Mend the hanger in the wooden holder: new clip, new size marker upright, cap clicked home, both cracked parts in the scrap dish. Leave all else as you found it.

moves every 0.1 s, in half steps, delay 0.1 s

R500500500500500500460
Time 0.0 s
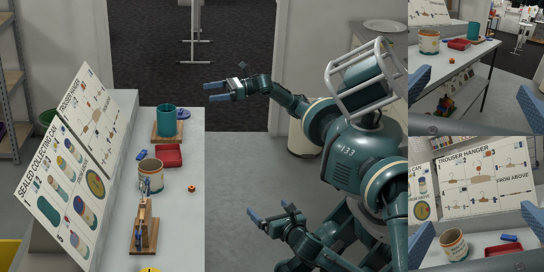C529 R507706687402506481481504598110e603748740 L550743565457507590590507543110e640769494

R496498497500500500460
R490496494500500500460
R484510490500500500460
R477538484500500500460
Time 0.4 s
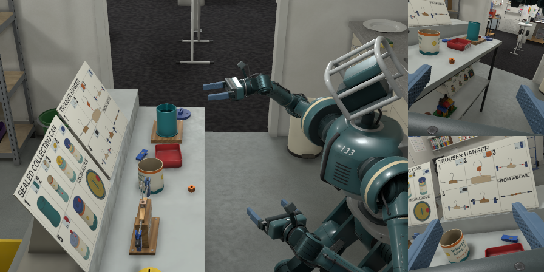C529 R505707686402506481481504598080e602746740 L550743564457507590590507543110e640769494

R469574482500500500467
R463600478
R462618476
R464624475
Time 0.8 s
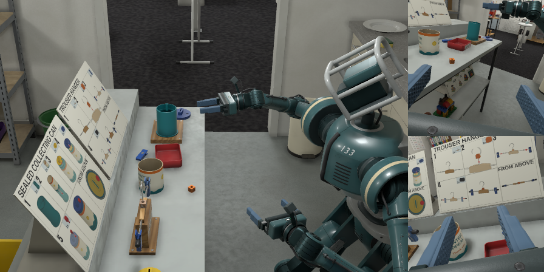C529 R496729680402506481481505598047e603749739 L550743565457507590590507543110e640769494

R468622480
R473616482e502568468
R481596484
R490570489
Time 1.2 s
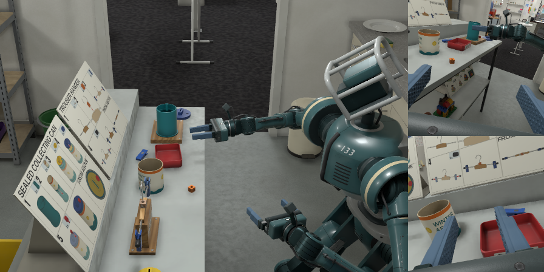C529 R491750677402506481482505598047e603762733 L550743565457507590590507543110e640768494

R497542495
hold
hold
hold
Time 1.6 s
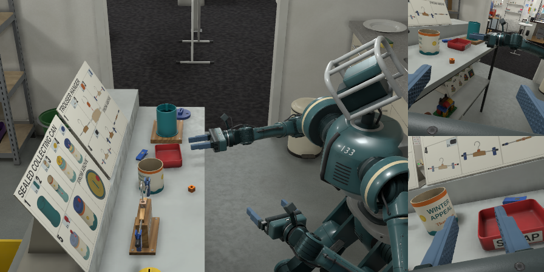C529 R491755677402506481481505598047e604766731 L550743565457507590590507543110e640768494

hold
hold
R500492500e498492501 L500492500e500492500
R500480500e500480500 L500480500e500480500
R500468500e500468500 L500466500e500466500
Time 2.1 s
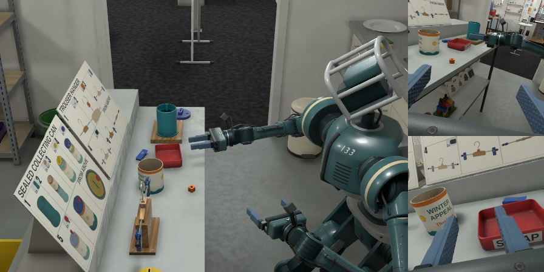C529 R491754677402506481481505598047e604763732 L550741565457507590590507543110e640767494

R500458500e498458501 L500456500e499458498
R500446500e495450504 L500448500e496454497
R500446500e495450504 L500448500e496454497
R500454500e498454501 L500454500e499456498
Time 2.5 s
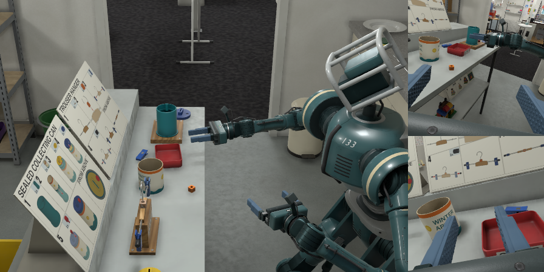C529 R491742677402506481481505598047e603754732 L550730564457507590590507543110e639757493

R500458500e500458500 L500458500e500458500
R500462500e502460499 L500462500e501460502
R500460500e502460499 L500460500e501460502
R500460500e500460500 L500460500e501458502
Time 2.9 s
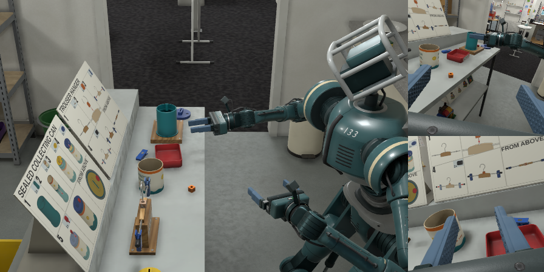C529 R491735677402506481481505598047e603745732 L550723565457507590590507543110e639748493

R500458500e500458500 L500458500e500458500
R500456500e500458500 L500458500e500458500
R500458500e500458500 L500458500e500458500
R500458500e500458500 L500458500e500458500
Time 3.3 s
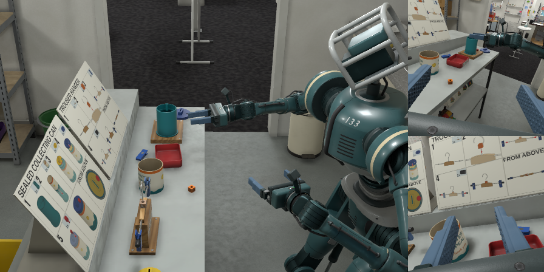C529 R491724677402506481481505598047e603736732 L550712565457507590590507543110e639739493

R500460500e500458500 L500458500e500458500
R500460500e502460499 L500460500e501458502
R500468500e505466496 L500470500e504462505
R500482500e504478494 L500482500e504474505
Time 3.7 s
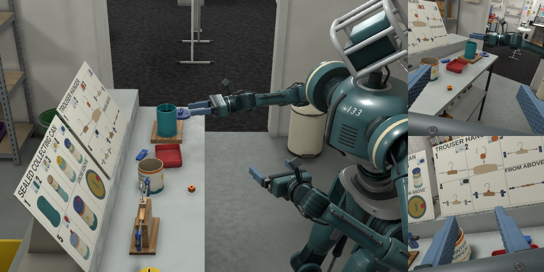C529 R491717677402506481481505598047e604727732 L550705565457507590590507543110e640731494

Re503492496
hold
hold
hold
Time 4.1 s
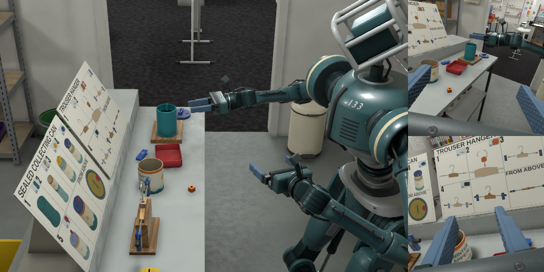C529 R491716677402506481481505598047e604726731 L550704565457507590590507543110e640730494

hold
B502499500
B511495499
B525489499
B539483498
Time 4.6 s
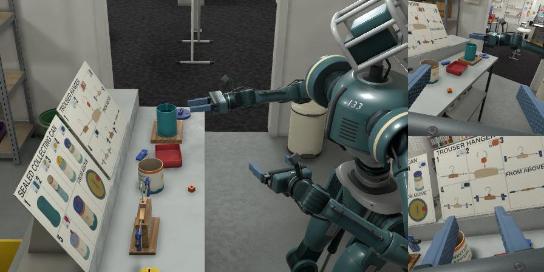C529 R489715677402506481481505598047e599726732 L548703565457507590590507543110e635729495

B548479497
B553476497
B553476497
B548479498
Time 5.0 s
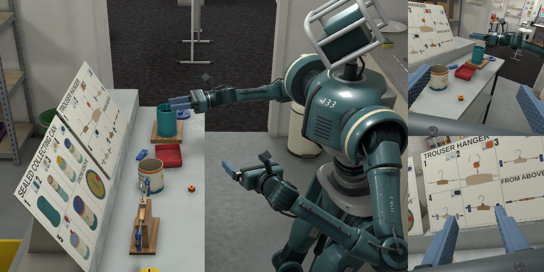C529 R467716682402506482482505598047e577726736 L524704569458507590591507542110e611729498

B539483498
B527488498
B511495499
hold
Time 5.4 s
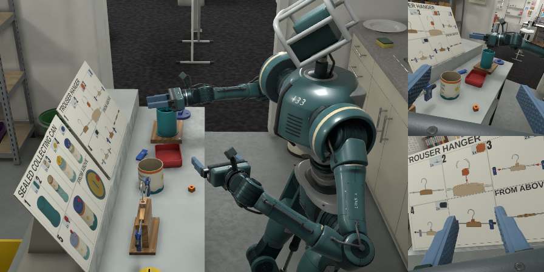C529 R450716686402507483483505598047e564726738 L507704573458507591591506541110e596729500

hold
hold
hold
hold
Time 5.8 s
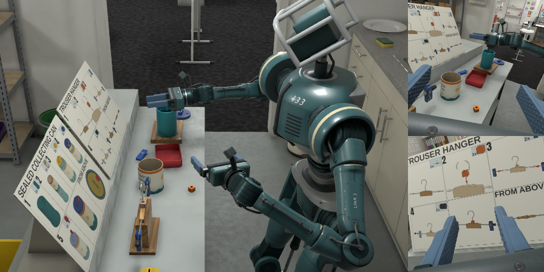C529 R451716685402506483483505598047e565726738 L508704572458507591591507541110e597729500

hold
L493506508485496501460
L478514519470494501460
L461526539453492500460
